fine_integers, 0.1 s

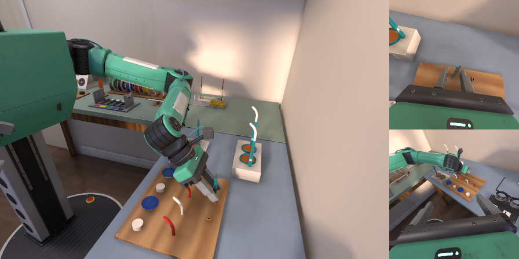R 434 -204 266, 44 73 -53, 84 -55 -5, 110. L 726 63 52, 66 10 -74, 15 -99 0, 30. Base. Camera 839 -321 456, -37 80 -48, 90 43 2
43409,-20418,26590,-21066,-11062,-11376,11000,72621,6317,5191,-28714,-2234,-11089,2999,0,0,0

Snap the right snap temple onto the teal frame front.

43404,-20410,26590,-21080,-11066,-11353,11000,72923,6307,4791,-28722,-2229,-11110,3000,8,1,0
